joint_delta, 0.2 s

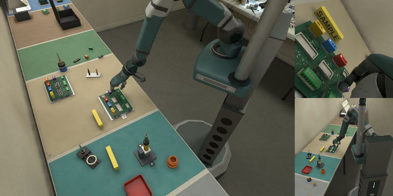R joints -38 49 113 -22 -27, 495 335 56, 25 -15 -96, 52 86 0, 16, tips 15 25 124, 15 68 125, 7 44 70. Torso joints 756. Base. Camera -47 902 849, 35 -57 -75, -85 -53 1

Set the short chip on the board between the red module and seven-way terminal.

R500416529556504499t500500500i500500501m500500502 B500500500
